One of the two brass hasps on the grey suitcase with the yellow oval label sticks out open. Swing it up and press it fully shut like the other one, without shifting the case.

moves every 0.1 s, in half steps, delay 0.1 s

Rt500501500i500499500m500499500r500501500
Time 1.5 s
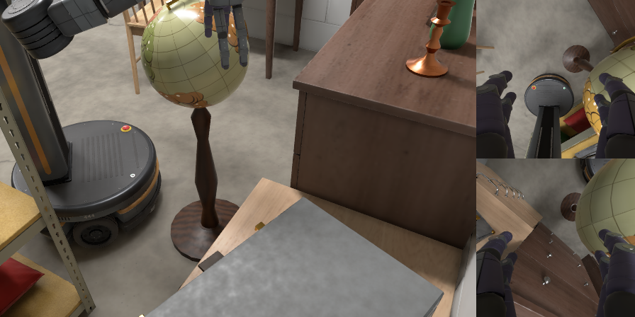C541 R492616494500600500471500596151t522413676i522587676m478587676r478413676e400587458 L466632614500600500529500404152t522588676i522412676m478412676r478588676e407578701

R508494493503504499500t500509500i500491500m500491500r500509500
R522488482506512496500t500512500i500488500m500488500r500512500
R540478464510524494500t500511500i500489500m500489500r500511500
R554470446513536491500t500508499i500490499m500490499r500510499
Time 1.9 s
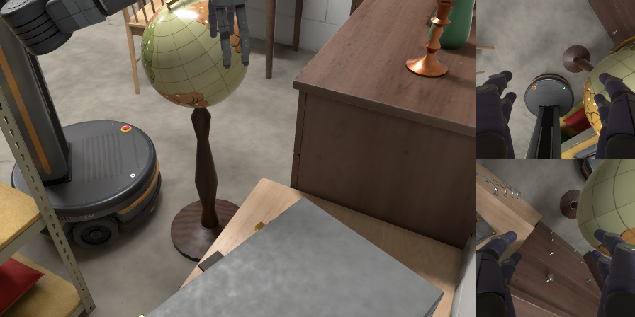C541 R496615492502600503478497597135t522423676i522577676m478577676r478423676e400585458 L466632613500600500529500404152t522588676i522412676m478412676r478588676e407578701

R558468433517546488500t500505500i500490500m500490500r500510500
R554472427519550485500t500505500i500496500m500496500r500504500
R543480423519552485500t500506500i500496500m500496500r500504500
R530488421516552486500t500504501i500487501m500487501r500513501
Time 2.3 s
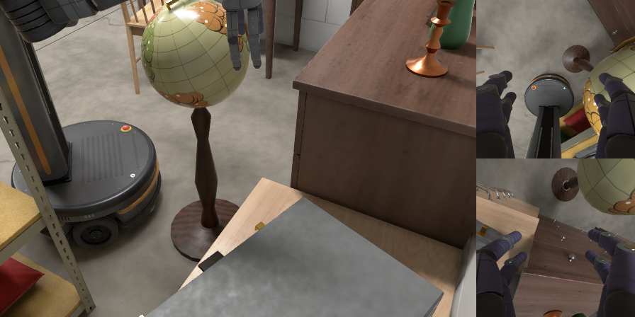C541 R508608477513598514511485598118t522431676i522568676m478568676r478432676e400579458 L466632614500600500529500404152t522588676i522412676m478412676r478588676e407578701

R516500423516550486500t500499500i500498500m500498500r500502500
R505508427514550485500t500503500i500494500m500494500r500506500e498610504
R496520427514550485500t500501499i500505499m500505499r500495499
R486528424512552486500
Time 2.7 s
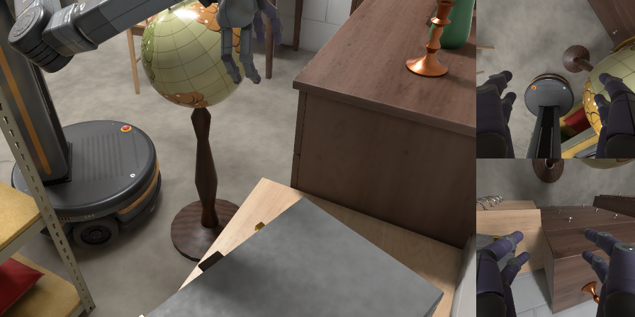C541 R512608461530594518544470584108t522434676i522561676m478561676r478439676e400595458 L466632613500600500529500404152t522588676i522412676m478412676r478588676e407578701

R478540422512552486500
R471548423512552486500
R469558424512554486500
R469566424511554483500
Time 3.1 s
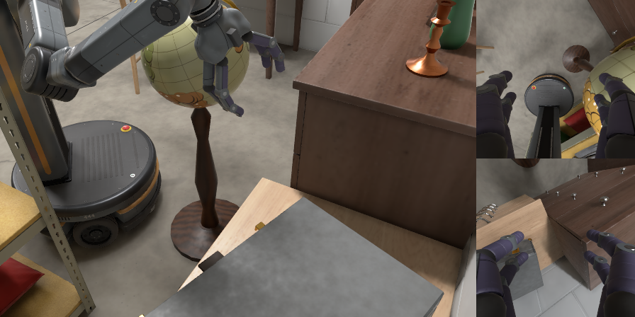C541 R508617444547588513568455558112t522434676i522565676m478565676r478435676e396618462 L466632613500600500529500404152t522588676i522412676m478412676r478588676e407578701

R469572427509554482500
R473578428509552482500
R482584433509552482500
R490588435510552480500
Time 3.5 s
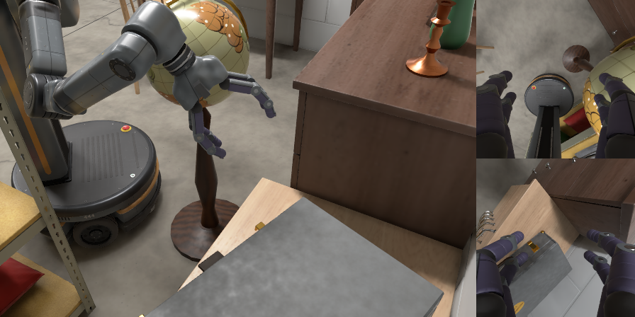C541 R502633427561580499577441524112t522434676i522565676m478565676r478435676e386638470 L466632613500600500529500404152t522588676i522412676m478412676r478588676e407578701

R500590437509552478500
R510592440509552478500
R516584445508548479500
R521570457506540483500
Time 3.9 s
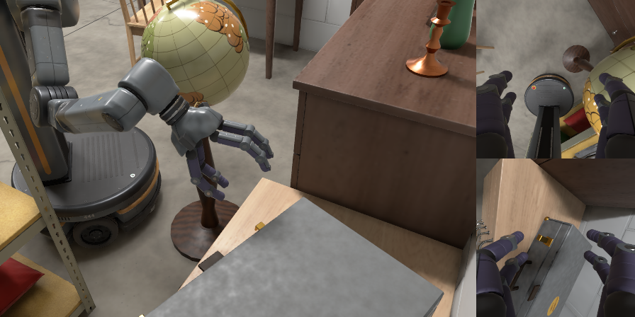C541 R503653413568570480570429489112t522434676i522565676m478565676r478435676e381652481 L466632613500600500529500404152t522588676i522412676m478412676r478588676e407578701

R520550470504530487500
R516534481503520490500
R510518489501510494500
R504506496499504497500
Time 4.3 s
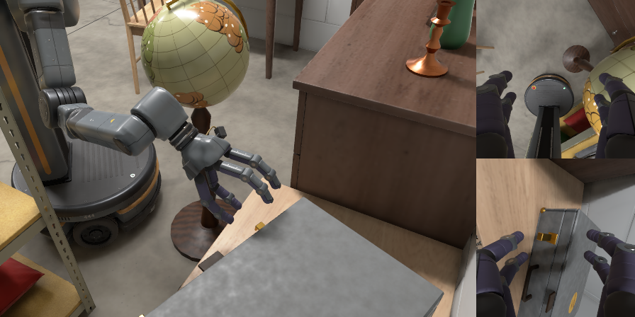C541 R507663406570565469559424473112t522434676i522565676m478565676r478435676e383657488 L466632613500600500529500404152t522588676i522412676m478412676r478588676e407578701

hold
hold
hold
R513514488498500499500
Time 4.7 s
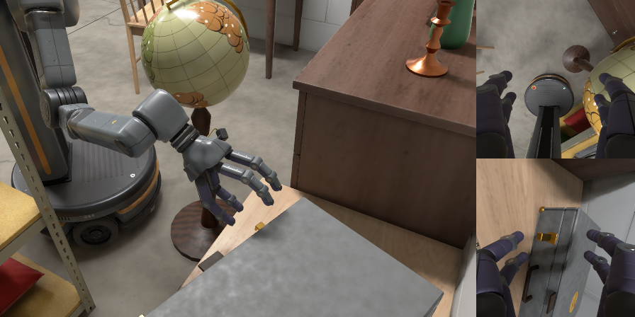C541 R508663406570564468558423473112t522434676i522565676m478565676r478435676e383658488 L466632614500600500529500404152t522588676i522412676m478412676r478588676e407578701

R525530477497500496500
R530540470498500495500
R530540466498500495500
R528524467498500495500
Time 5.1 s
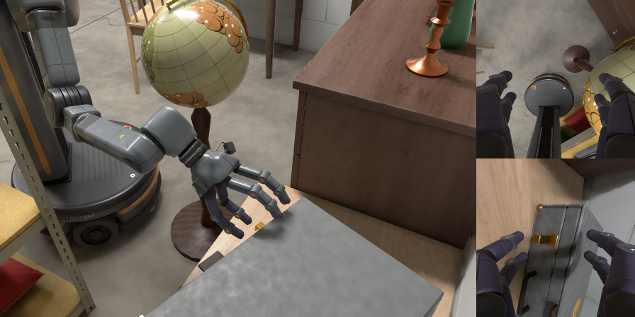C541 R513670401571562468557422474112t522434676i522565676m478565676r478435676e386657488 L466632613500600500529500404152t522588676i522412676m478412676r478588676e407578701

R526508470498500499500
R527494478504500513500
R526484484512500526500
R520478487513500531500
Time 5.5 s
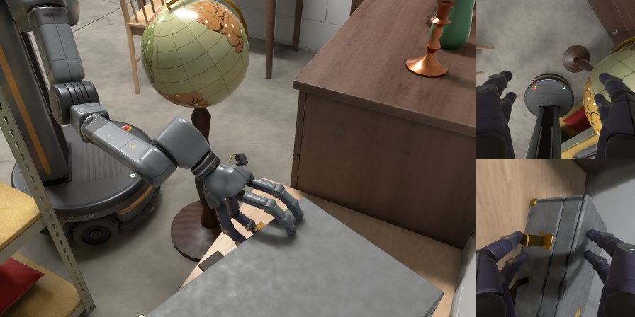C541 R519672395568567469561426472112t522434676i522565676m478565676r478435676e393651484 L466632613500600500529500404152t522588676i522412676m478412676r478588676e407578701

R514478489515500532500t500501500
R512480490514500529500
R510480489511500528500e545406460
R507484490511500523500t500501501e537406467
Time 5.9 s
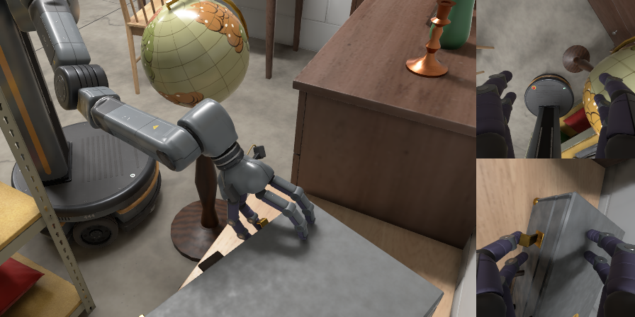C541 R522668393551583477576445465112t522434675i522565676m478565676r478435676e405633474 L466632613500600500529500404152t522588676i522412676m478412676r478588676e407578701

R501486489510500521500e538412481
R500498496507500517500e540428491
R497510496507500513500
R495520502504500506500
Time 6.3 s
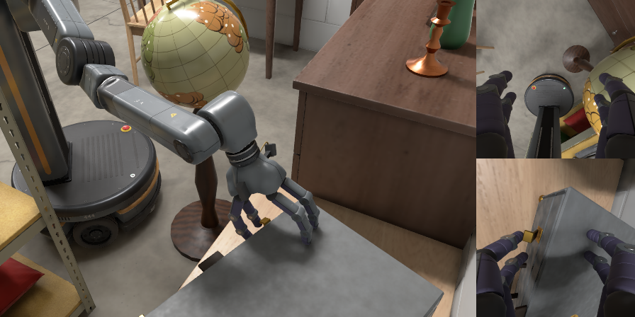C541 R522667391538591483583459462112t522435676i522566676m478566676r478435676e413615469 L466632613500600500529500404152t522588676i522412676m478412676r478588676e407578701

R492528507
R490534511m500497501e481518493
R489538513t500499499i500495501e486514493
R489538513i500492502m500491502e494514499
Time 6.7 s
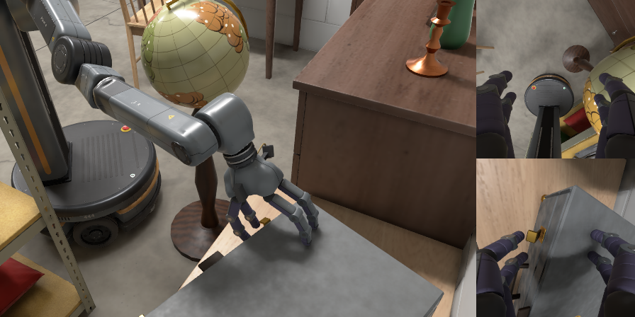C541 R520668391538591482582458462119t522435676i522573674m478573674r478435676e412615468 L466632614500600500528500404152t522588676i522412676m478412676r478588676e407578701

R489538513i500488503m500488503
R492536512i500485503m500485503
Ri500482503m500482503
R495534511505498512500i500480503m500479503
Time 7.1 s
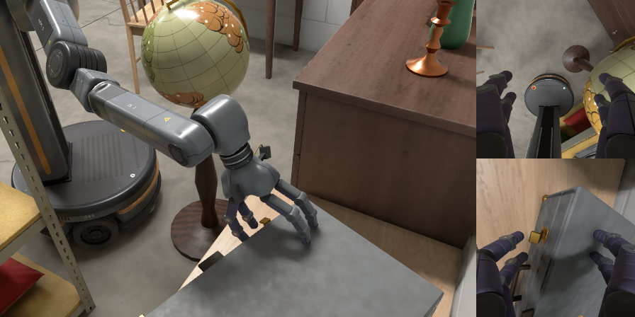C541 R520669392540590481581456462123t522434675i522576674m478577674r478435676e408618468 L466632614500600500529500404152t522588676i522412676m478412676r478588676e407578701

Ri500478503m500477503
Ri500476503m500475503
Ri500475503m500474503
Ri500473503m500473502
Ri500472503m500472502
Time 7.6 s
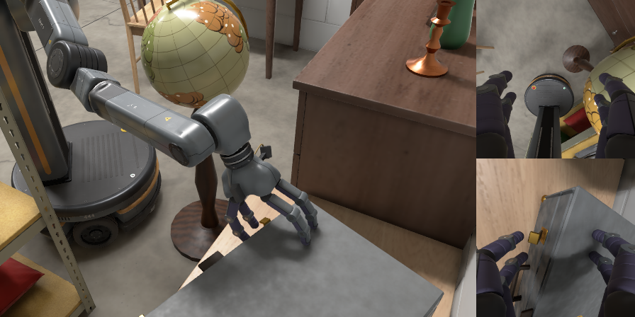C541 R520669392540590481581456462121t522434675i522574674m478574674r478435676e409617468 L466632614500600500529500404152t522588676i522412676m478412676r478588676e407579701

Rt500511500m500472502
Rt500528501
Rt500521503
Rt500524499
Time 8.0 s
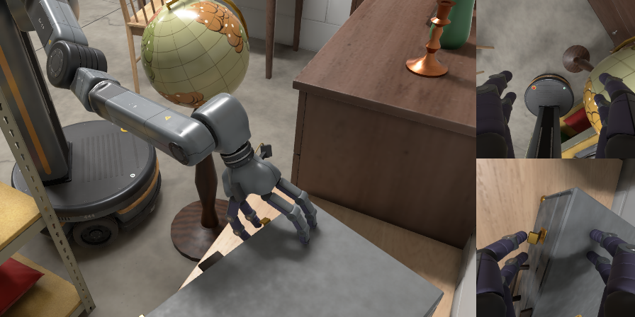C541 R520668392541589481581455462105t522446676i522570675m478570675r478435676e409618468 L466632614500600500529500404152t522588676i522412676m478412676r478588676e407578701

R490542511t500524498
Rt500524497
Rt500524495
Rt500528491
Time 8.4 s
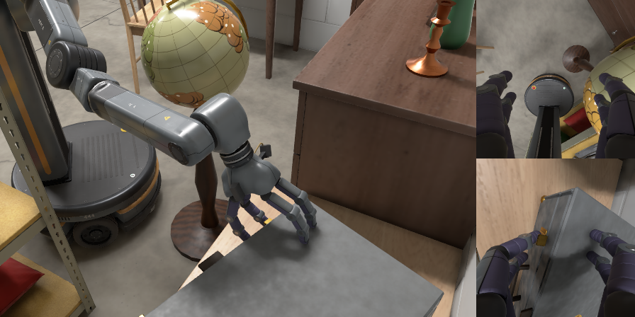C541 R520668392541589481581455462084t522467678i522571675m478570675r478435676e408618467 L465632614500600500529500404152t522588676i522412676m478412676r478588676e407578701

Rt500527490
hold
hold
R494536508
